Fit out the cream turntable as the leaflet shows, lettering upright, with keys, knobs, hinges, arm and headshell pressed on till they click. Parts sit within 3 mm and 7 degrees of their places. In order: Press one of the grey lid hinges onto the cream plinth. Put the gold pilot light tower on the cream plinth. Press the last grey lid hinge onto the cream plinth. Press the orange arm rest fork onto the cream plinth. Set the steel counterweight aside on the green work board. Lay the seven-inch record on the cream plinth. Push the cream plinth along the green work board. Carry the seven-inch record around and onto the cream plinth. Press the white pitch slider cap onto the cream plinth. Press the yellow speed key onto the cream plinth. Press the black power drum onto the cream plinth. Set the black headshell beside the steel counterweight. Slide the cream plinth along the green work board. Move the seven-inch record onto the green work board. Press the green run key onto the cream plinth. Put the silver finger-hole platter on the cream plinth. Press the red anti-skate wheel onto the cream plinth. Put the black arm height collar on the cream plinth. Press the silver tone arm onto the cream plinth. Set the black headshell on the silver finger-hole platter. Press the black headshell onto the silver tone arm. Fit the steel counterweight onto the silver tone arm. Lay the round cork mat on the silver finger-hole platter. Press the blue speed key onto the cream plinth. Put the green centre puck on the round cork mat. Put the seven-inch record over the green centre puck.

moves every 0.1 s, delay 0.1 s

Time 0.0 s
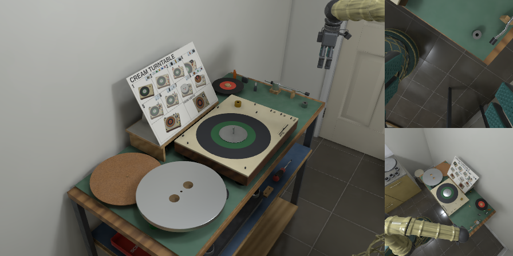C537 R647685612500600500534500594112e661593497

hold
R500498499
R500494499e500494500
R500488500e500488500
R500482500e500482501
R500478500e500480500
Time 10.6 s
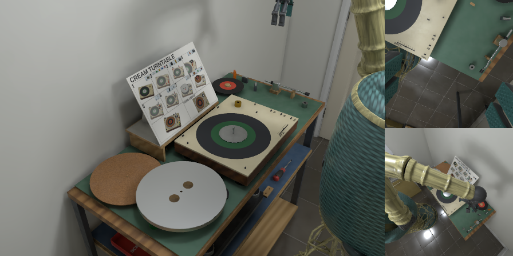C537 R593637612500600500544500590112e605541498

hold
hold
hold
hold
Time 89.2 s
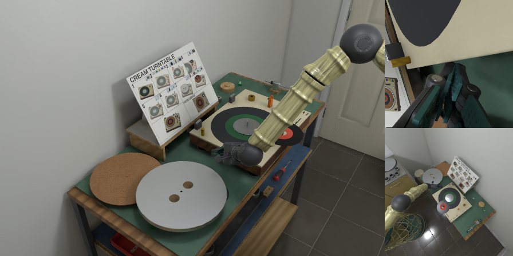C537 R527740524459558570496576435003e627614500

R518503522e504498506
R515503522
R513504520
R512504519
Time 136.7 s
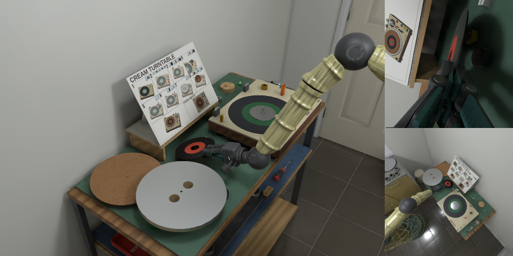C537 R518741530424531557525595482001e627623507

R517484480504493507500e506488502
R508482481508488512500e504498505
R501483484509486514500e502506507
R497486487508487513500e500509506
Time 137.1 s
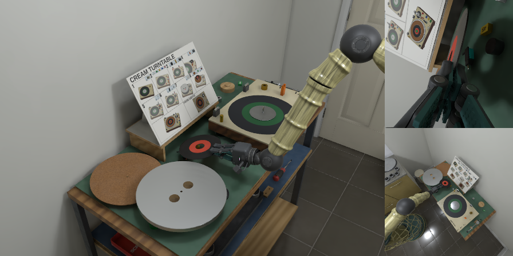C537 R524734522415519549516598491001e630617507

R497491492505491509500e499507503
hold
hold
hold
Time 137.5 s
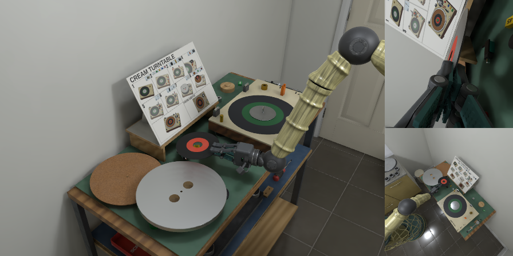C537 R523731519409507541507600498001e630620509

R505487502
R512477505500501500500
R528479512500502499500
R544490518500503499500
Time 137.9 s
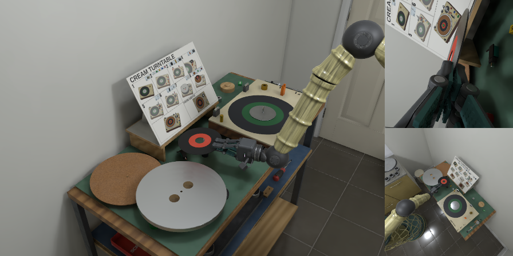C537 R526725521409507542507600498001e632615510

R551496522500503500500
R552497524500503500500e523485519
R552496523500503500500e523485518
R552495522500503500500e524486518
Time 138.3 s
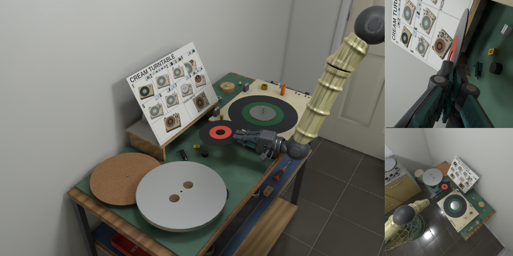C537 R548723530411509545508600497001e642607517

R552496522500503500500
R552496523500503500500
R553497523500504500500
R552496522500504500500e526490517
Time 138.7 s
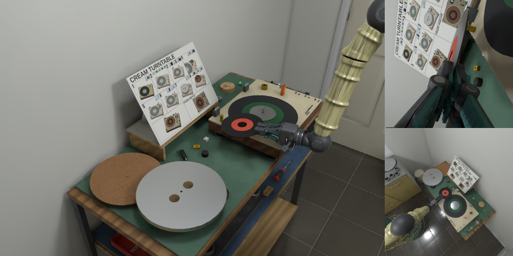C537 R571721539413509549509600496001e653601526

R552496522500503500500e527490516
R552496522500503500500e529490517
R552496523500504500500e530491517
R552496523500504499500e531492516
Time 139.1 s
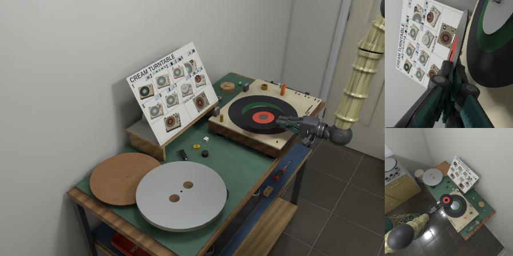C537 R594719549416510553509599496001e666597533

R552496522500503499500e532492516
R551496521499503500500e532493515
R551496522500504500500e532493513
R549498522500504500500e531495512
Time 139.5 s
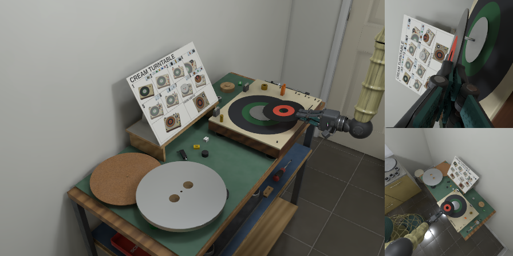C537 R616718558418512556510599494001e680593540

R540503517e523501512
R528510512500502500500
R515517507
R505521503
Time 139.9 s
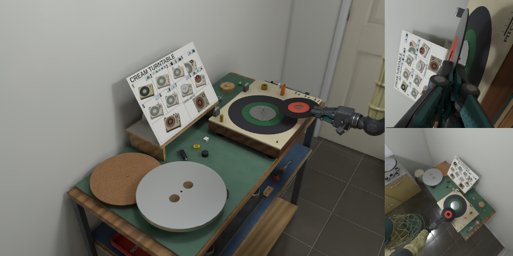C537 R632720565420512559510599494001e690593545

R501521500
R500519499
R500511499
hold
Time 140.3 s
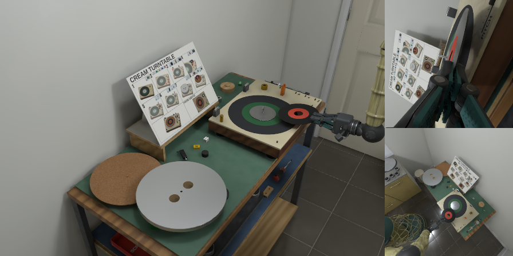C537 R633729565421512560510599494001e688602549

hold
hold
hold
hold
R498505498
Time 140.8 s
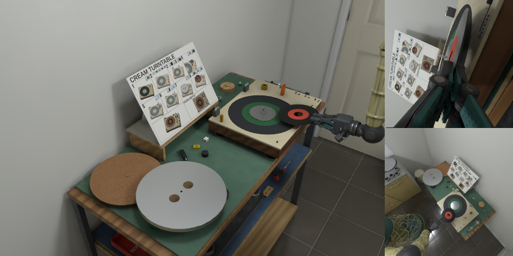C537 R633729565421512560510599494001e687603550

R497510496500500501500
R497512497e491513503
R499509499
R500505499
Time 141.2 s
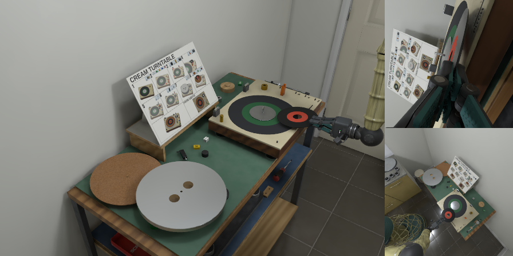C537 R632732564421511560509599494001e685607551

hold
hold
R500500499499500499500
hold
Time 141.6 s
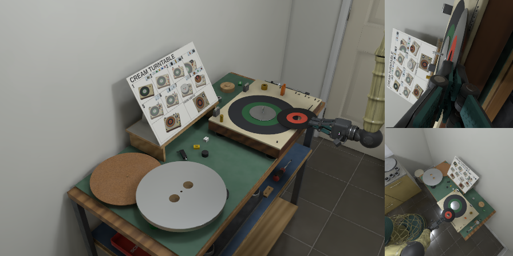C537 R632734564420511560509599494001e684609551

hold
R500500500500500500540
hold
hold
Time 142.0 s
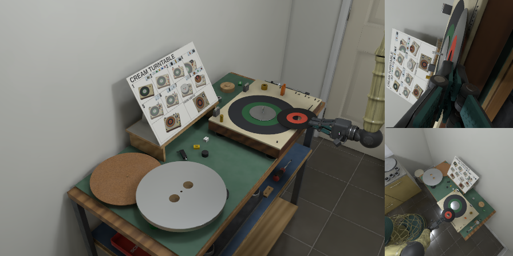C537 R632734564421511560509599494001e684609551

hold
R500499499
hold
R501500499
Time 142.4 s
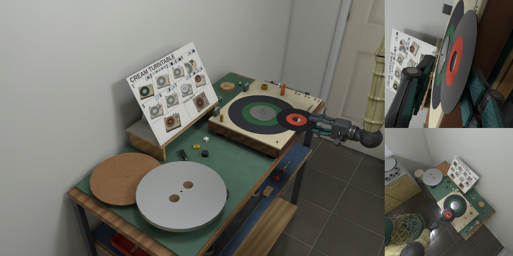C537 R632734564421511560509599493046e684609551

R505500496
R511499492
R515499488
R516497487
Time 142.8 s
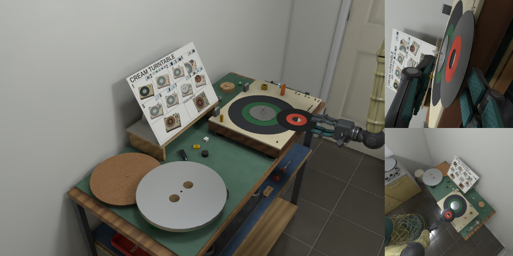C537 R635734562421511560509599493046e685609552

R511486491
R504471497e510469489
R500456499e514453480
R499449498e519446475
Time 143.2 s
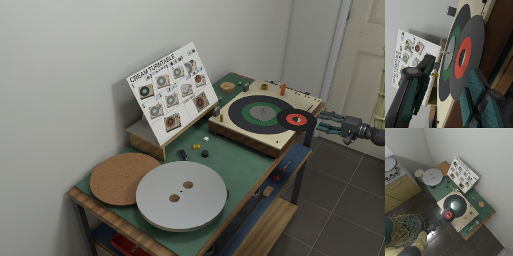C537 R639722559420511560509599493046e690597548

R500457499e519454478
R501470500e515468483
R500485501500500500500
hold
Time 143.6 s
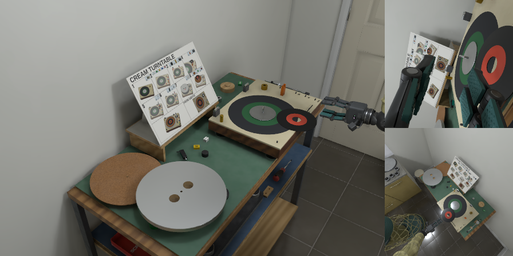C537 R639709559421512560509599493046e696584541

hold
hold
B501500499
B508500492
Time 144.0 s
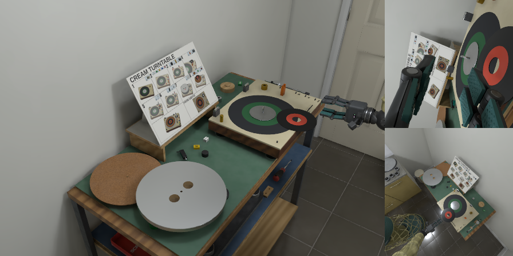C537 R639709559421511560509599493046e697583540

B521500480
R499501501 B536499467
B547498456
R500501502 B554498450
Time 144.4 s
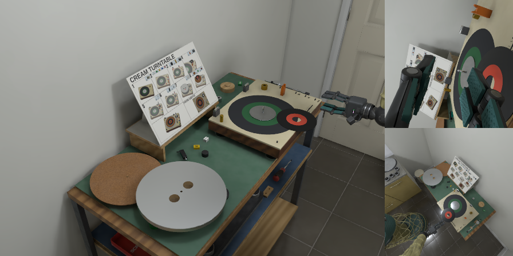C537 R643708570425511565509599493046e698583546

R501500501 B555498450
B552498452
B544498458
B532499470
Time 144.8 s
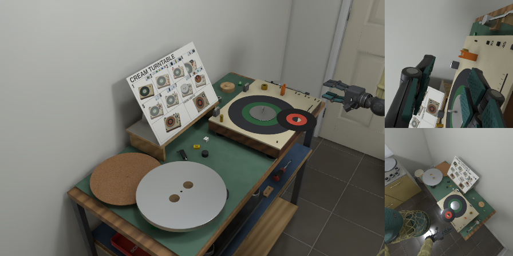C537 R653709594435511576508599491046e704583561

R501498497 B518499485
R499497496
hold
hold
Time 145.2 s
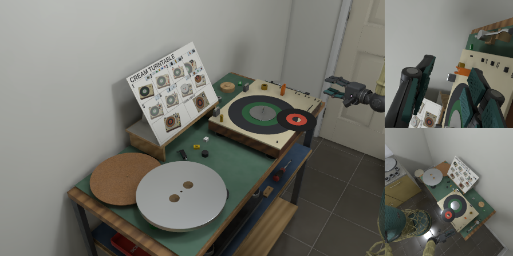C537 R656709600439511578507599491046e707583567

hold
R498501501
R490500497498497499500
R479500492495493499500
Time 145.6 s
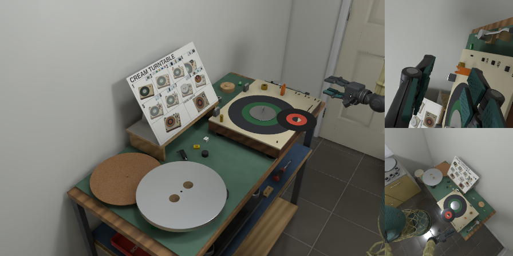C537 R655709600438512578507599491046e706583567

R464502489491488498500
R452504487488485497500e484483484
R445504485487484493500e475478477
R442504483487484489486e471476472
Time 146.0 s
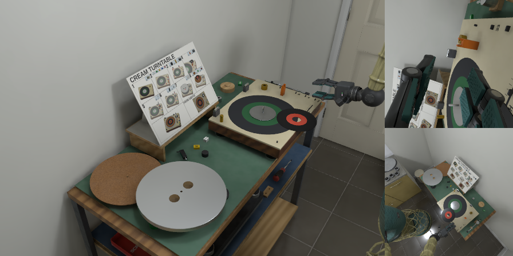C537 R638710595426524563513597479046e702578562

R441504482488486485500e466475468
R442505483490487482500e463477466
R442505484491488481500e459480464
R443505485493490480500e459484464
